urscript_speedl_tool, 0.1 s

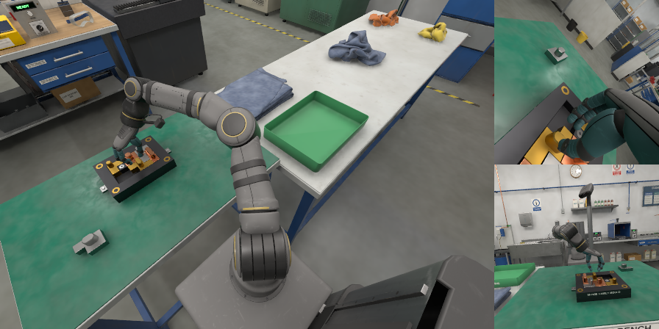R -359 515 426, -2 100 0, -70 -1 -71, 23, tips 13 21 105, 20 57 106, 5 57 106. Base. Camera 599, 0 79 61, 100 0 0

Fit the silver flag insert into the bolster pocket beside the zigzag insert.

speedl(in_tool([0.063, 0.169, -0.075, -0.04, -0.05, -1.12]), a=5)
rq_move(149)
set_thumb([0.000, 0.000, 0.000])
set_index([0.000, 0.000, 0.000])
set_middle([0.000, 0.000, 0.000])
set_base([0.000, 0.000, 0.00])
